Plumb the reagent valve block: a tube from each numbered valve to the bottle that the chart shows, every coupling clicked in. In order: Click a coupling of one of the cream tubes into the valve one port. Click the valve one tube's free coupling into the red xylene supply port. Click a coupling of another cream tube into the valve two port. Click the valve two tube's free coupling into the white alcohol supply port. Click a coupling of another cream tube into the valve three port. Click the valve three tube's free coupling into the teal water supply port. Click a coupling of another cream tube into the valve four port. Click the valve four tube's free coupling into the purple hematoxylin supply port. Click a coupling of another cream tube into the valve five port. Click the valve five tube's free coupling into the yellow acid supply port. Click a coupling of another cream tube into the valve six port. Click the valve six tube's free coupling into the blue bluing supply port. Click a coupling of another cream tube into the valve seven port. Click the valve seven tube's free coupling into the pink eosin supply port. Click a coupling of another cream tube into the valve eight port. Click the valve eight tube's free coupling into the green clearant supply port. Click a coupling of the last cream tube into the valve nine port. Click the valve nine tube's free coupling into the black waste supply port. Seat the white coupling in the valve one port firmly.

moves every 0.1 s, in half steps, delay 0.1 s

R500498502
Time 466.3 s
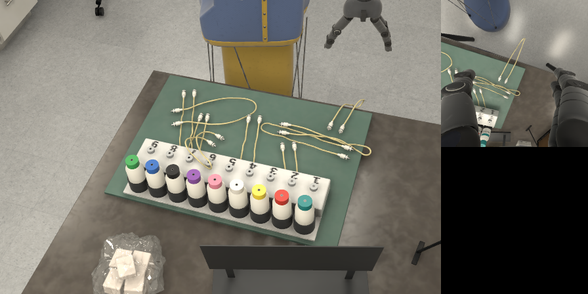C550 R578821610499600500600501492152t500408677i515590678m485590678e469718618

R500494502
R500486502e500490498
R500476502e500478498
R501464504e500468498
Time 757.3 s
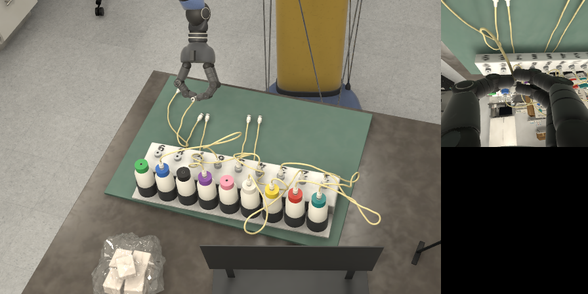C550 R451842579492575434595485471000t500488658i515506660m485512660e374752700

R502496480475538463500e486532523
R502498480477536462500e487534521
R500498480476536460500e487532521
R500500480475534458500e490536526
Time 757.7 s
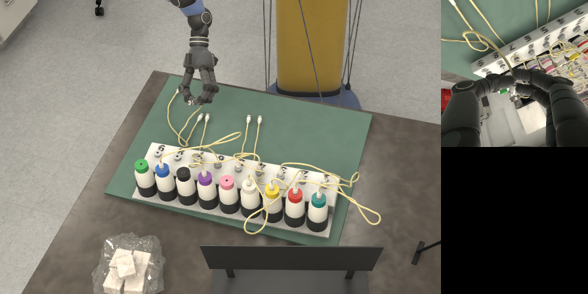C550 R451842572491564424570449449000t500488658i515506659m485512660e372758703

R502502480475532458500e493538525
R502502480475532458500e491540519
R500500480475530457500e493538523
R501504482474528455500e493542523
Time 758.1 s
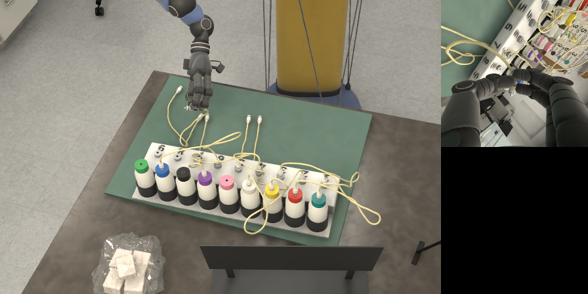C550 R451842568490554417540425446000t500488658i515506659m485512660e371764705

R501502482473526453500e495540519
R503502481473524453500e496540515
R503504481473522453500e500542509
R501506482473520453500e502538504
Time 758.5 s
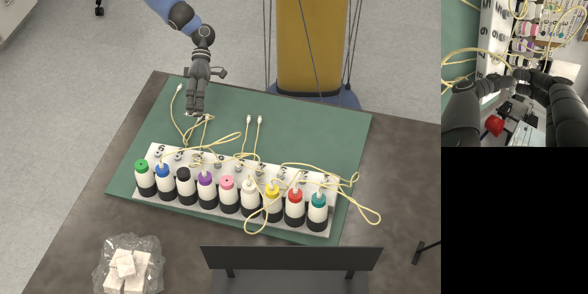C550 R451843563489542410499409458000t500488658i515506659m485512660e370772707

R501506482473518453500
R503506481472518451500
R503506481471516449500
R501508482473514448500e514548487
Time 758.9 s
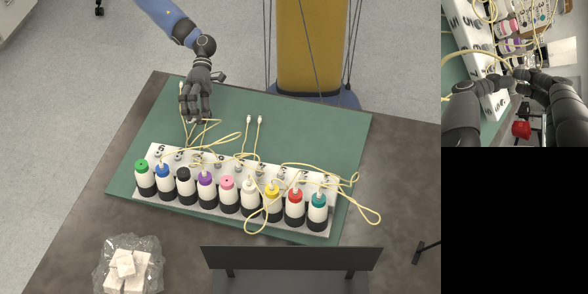C550 R451845558488529405459412478000t500488658i515506660m485512660e372780706

R502506484473512448500e516544482
R501506482473510448500e518548481
R503508481475510448500e519552483
R503508481476508445500e519546483
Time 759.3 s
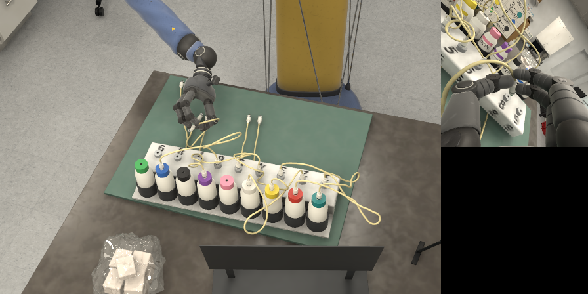C550 R450847554488517402425434497000t500488658i515507660m485512660e375790703

R502510480476506445500e521546482
R503510477479506446500e521542482
R500510474482504449500e521538482
R501514467488504457500e520532480
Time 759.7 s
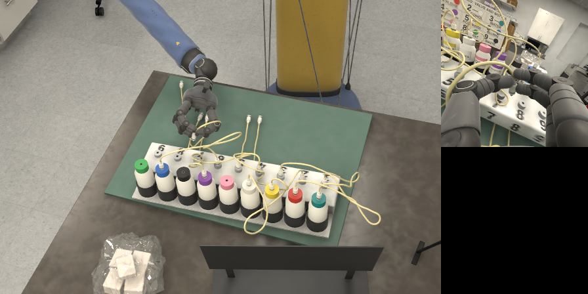C550 R450850547489506401403476510000t500488658i515507660m485513660e380801698

R498516461493502468500e519526479
R500512459495500483500e518518477
R497508464t500511494i500491494m500488495
R500504480t500508496i500494496m500490496
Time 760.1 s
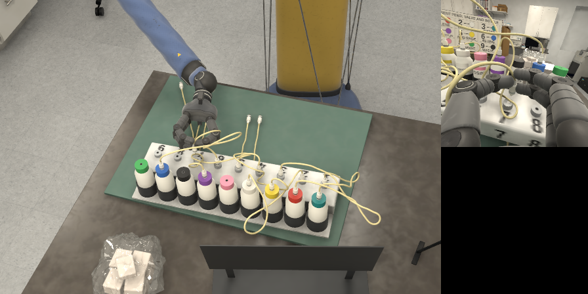C550 R449853538489504401401491511000t500488658i515507660m485513660e384805694

Rt500507497i500495496m500492497
Rt500506498i500496497
Rt500506497
hold
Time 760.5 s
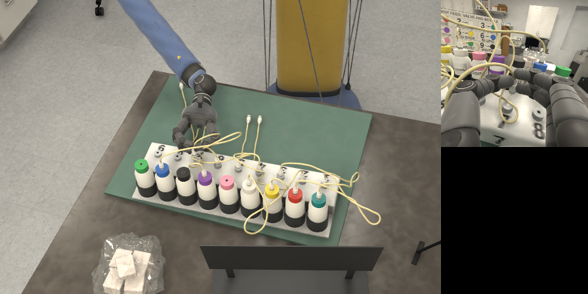C550 R449854538489504401401491511000t500488658i515507661m485513661e384805693

hold
R511508504513502501500
R517520508524502500500
R513518510518500501500i500495496
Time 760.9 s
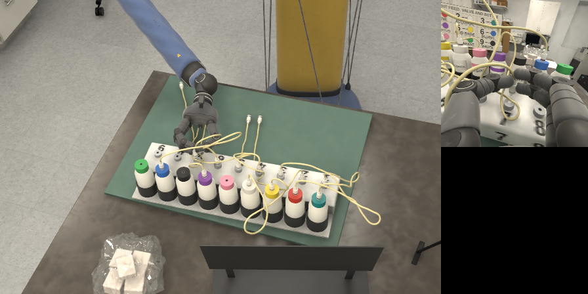C550 R450856538488510401401490511000t500488658i515507661m485513661e384804693

R504510505t500508495i500494495m500490495
R496504491t500507496i500494496m500491496e502496495
R489500481t500506497i500496497m500492497e503496492
R489498479e503496492
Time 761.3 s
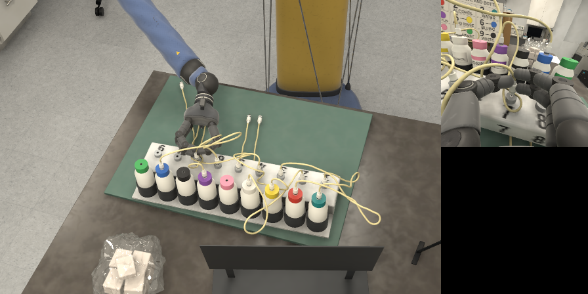C550 R450859537488515402401489511000t500488658i515507660m485513661e383803693

R490498482
R495500489m500492496
R499508498
R502506504
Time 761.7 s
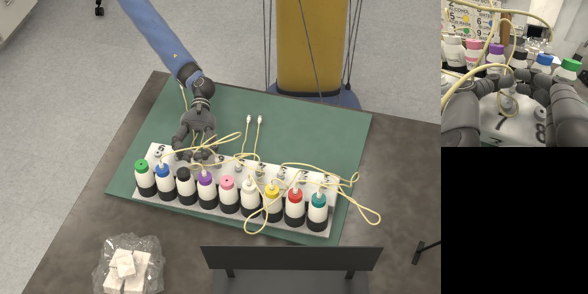C550 R448860533488515402401489510000t500488658i515508660m485513661e384802692

hold
R503490501
R503484503
R510484513
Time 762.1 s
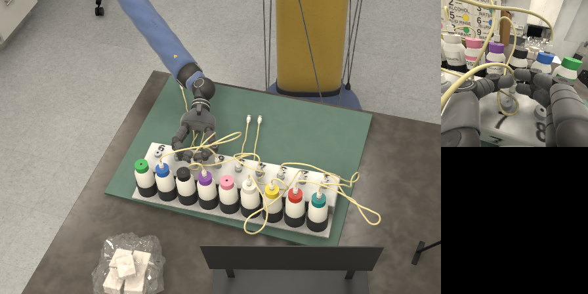C550 R448859534488515402401489510000t500488658i515508660m485513661e384803692

R514490522
R513492520
R513492514
R508494508e499496498
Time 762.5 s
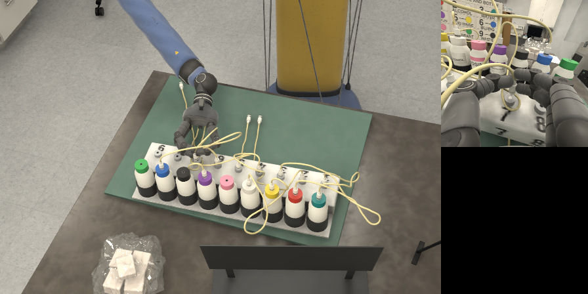C550 R450858538488515402401489510000t500488658i515508660m485513661e383803694

hold
hold
hold
hold
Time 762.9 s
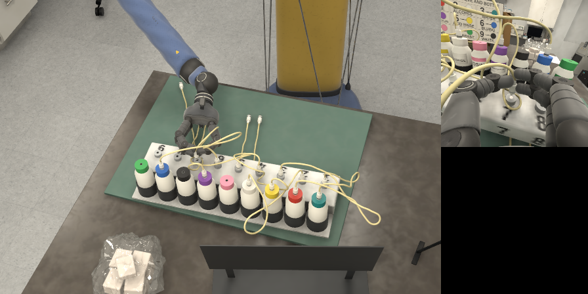C550 R450858538488515402401489510000t500488658i515508660m485513661e383802693

hold
R503496507
R503496512
R504498509
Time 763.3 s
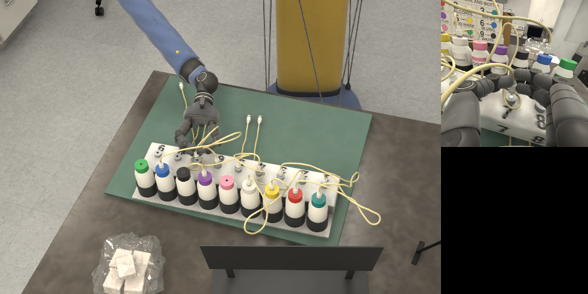C550 R450858538488515402401489510000t500488658i515508660m485513661e383802694

R503502503
R501506497
R499508494
R501508497
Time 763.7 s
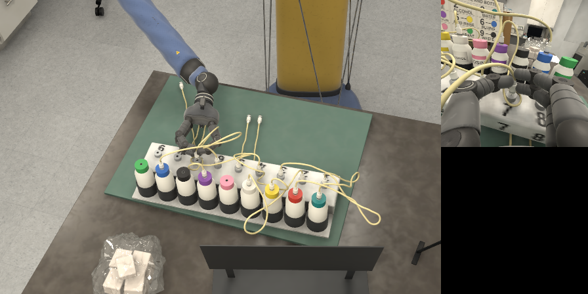C550 R450859538488515402401489510000t500487659i515508660m485513661e383803694

R503512501t500508496i500494496m500491496
R503518501504500500500t500509495i500493496m500490496
R502522499509500500500t500510494i500492495m500489495
R503526501t500511493i500491494m500488494e501498497
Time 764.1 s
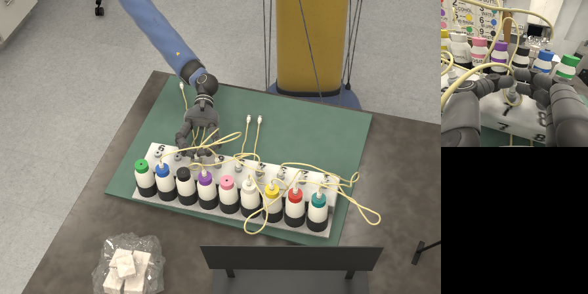C550 R450861538488517402401489510000t500488658i515507660m485513661e383804694

R503520501t500513492i500490493m500487493
R501520502m500486493
R501518502
R501510502500500500500
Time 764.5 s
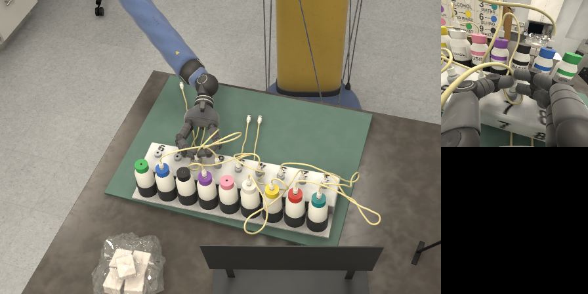C550 R450862538488519402401489510000t500488658i515507660m485513660e383803693

R502502504498500501500
R502500504
hold
hold
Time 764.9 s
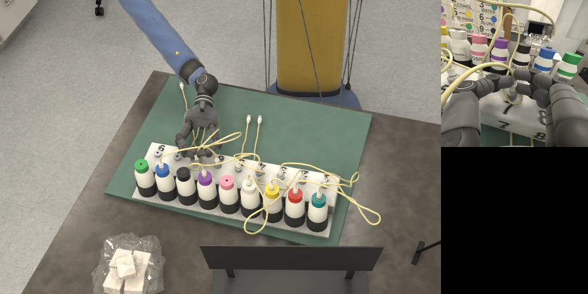C550 R450862538488518402401489510000t500488658i515507660m485513660e383803694

R503500503498500501500t500511493i500492495m500488494
R503498503t500503497i500501498m500497497
Rt500493500i500511500m500506499
Rt500489501i500514500m500509500
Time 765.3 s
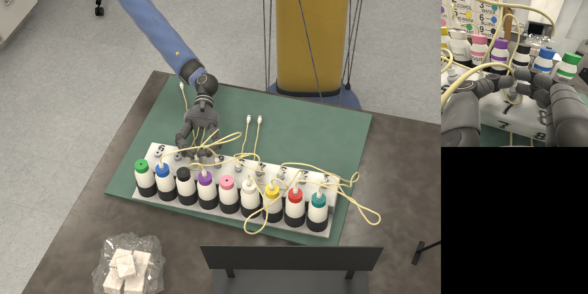C550 R450862538488518402401489510001t500487658i515509660m485513660e383803694

Rt500489501i500513500m500509500
Ri500507501m500505501
Ri500502500
R501496502
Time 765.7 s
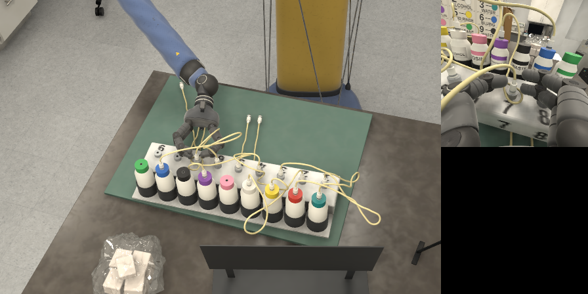C550 R450862538488518402401489510023t500476658i515522660m485522660e383803694

hold
R499496503
hold
Rt500501500
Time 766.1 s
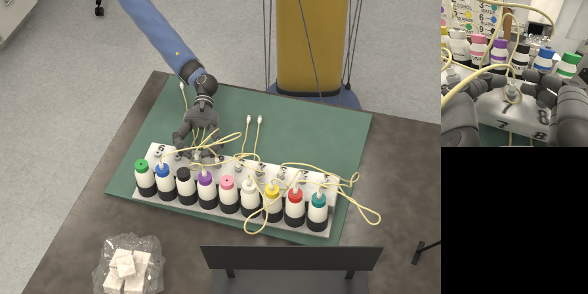C550 R450862538488518402401489510024t500475659i515522660m485522660e383803694

Rt500502500
R503496501
R505494511t500499500i500502500m500501500
R506492530
R509488551t500498500e484492524
R510482568e480488530
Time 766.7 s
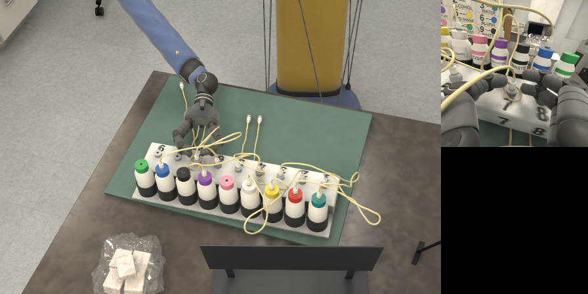C550 R450861541488518402401489510024t500476659i515523660m485523660e382803696

R513478575505496515500t500499500e475480537
R513474579511490541500e470466541
R511474570518484562500e469452540
R508478553524480575500e472448536
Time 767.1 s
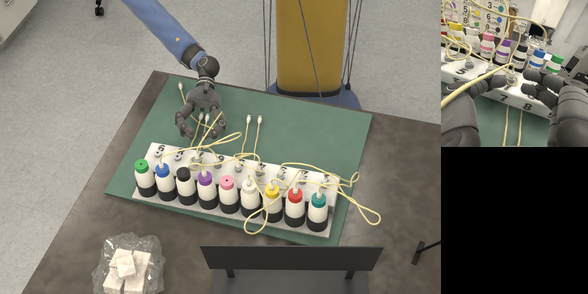C550 R452857557489520403403475506026t500475658i515524660m485523660e377798703

R507482541526474580500e476446530
R505484533527470578500e477440527
R505486531527468578500e480440524
R502486530527466578500e484446522
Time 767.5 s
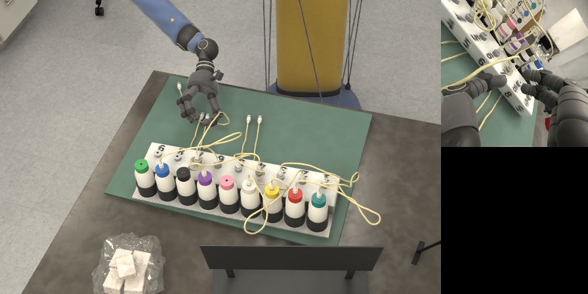C550 R453854566491532406435426481026t500475659i515524660m485523660e371786709

R501486528528464575500e485450522
R503486527527462573500e490452513
R503488527527458573500e491452508
R503488527527454571500e494456507
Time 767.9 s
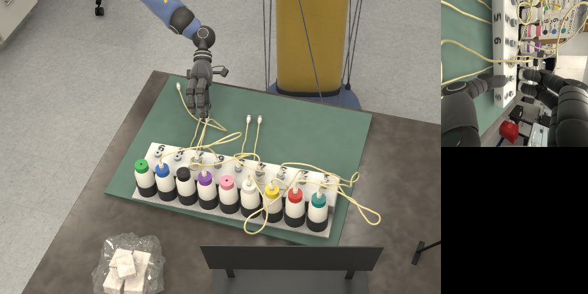C550 R453852573494546412503412453026t500475659i515524660m485523660e368773714

R500490526526452569500e493462505
R500490526525450568500e497462499
R500490526524448566500e503462497
R500490524524446566500e502462490
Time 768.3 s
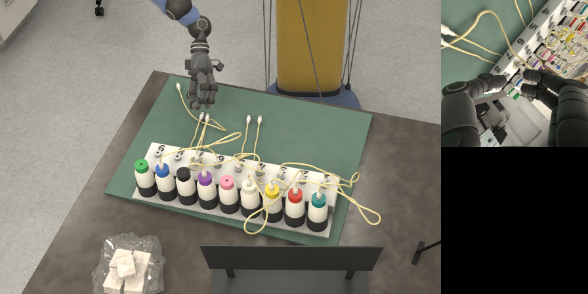C550 R453851580498559419563438453026t500475659i515524660m485523660e368765714

R501492523523444564500
R501492523522442560500
R501494522521438558500
R501494522520436557500e504472489
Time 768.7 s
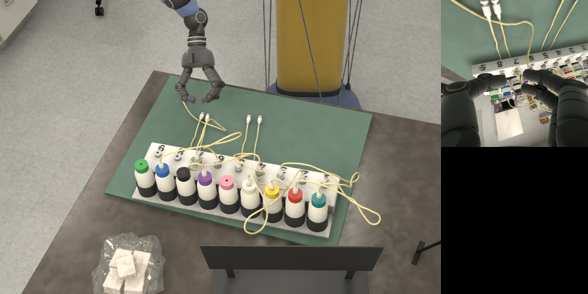C550 R452850584500569428595478479026t500475659i515524660m485523660e368760713

R501494522519434555500e505470487
R500496520519432553500e506474484
R501498517518430551500e506476489
R501498517516428547500
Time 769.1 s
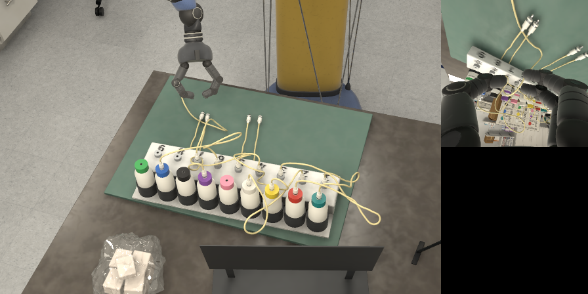C550 R452850590503580440590524536026t500475659i515524660m485523660e369753710

R501498517517428545500
R501500517517426543500
R500500515515424539500e507478486
R499502513513422536500
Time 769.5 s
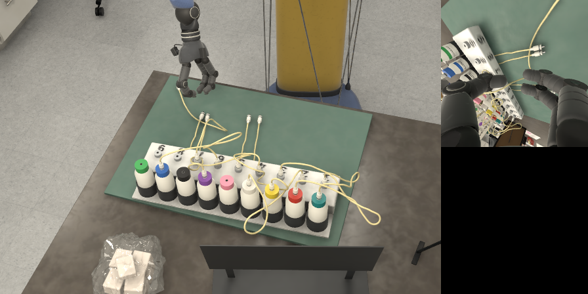C550 R451851594505588452544541580026t500475659i515524660m485523660e371748707

R499502513513420534500
R499504513512418532500
R500506511513418529500e513480475
R500508511513418525500e516478471
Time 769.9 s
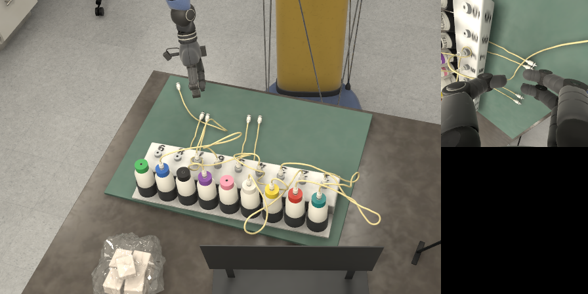C550 R450852597509593465479536591026t500475659i515524660m485523660e373745703

R498508512515422520500e517486469
R498512512517426514500e521484463
R498520510519438509500
R499528507520456502500
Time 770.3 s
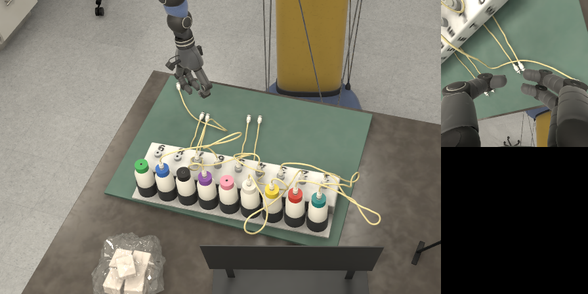C550 R449856599511598483428520566026t500475659i515524660m485523660e377740695

R499536507519476498500
R500538504511490500500
R502528504504498500500
R503510501
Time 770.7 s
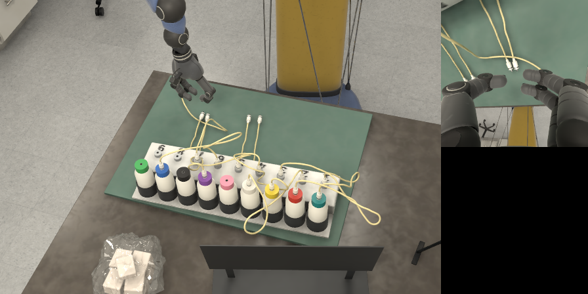C550 R449863600513599496418514555026t500475659i515524660m485523660e380742690

hold
hold
hold
hold
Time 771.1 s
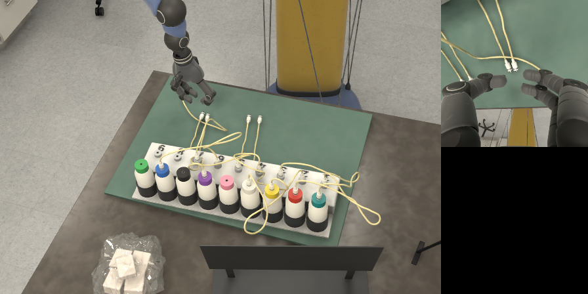C550 R449865600514599496418513555026t500475659i515524660m485523660e380743689

hold
R503498503
hold
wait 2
R500508491498494501500t500502500i500499500m500499499
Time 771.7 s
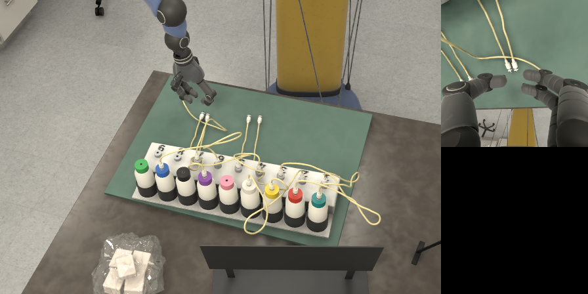C550 R449865600514599496418513556026t500475659i515524660m485523660e381743689

R500520480497486499500t500504498i500497499m500497498
R499530478497480497500t500502500i500499500m500498500
R500534480497478497500t500503499i500497499m500497499
R501536487497484497500t500505498i500496498m500495498
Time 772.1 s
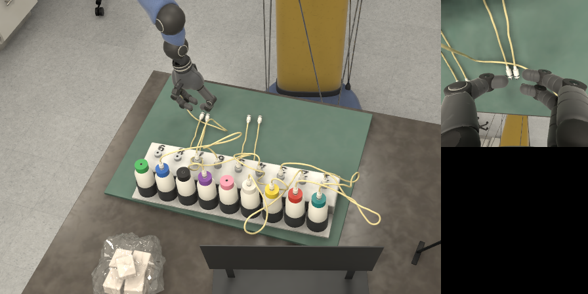C550 R449872596516599496411516544021t500478658i515522660m485521660e382746685

R500536496497492499500t500499500i500499500m500499500
R502530499t500498501i500501501m500502501e503514492
R503526501498498501500t500497502e503510492
R503520501
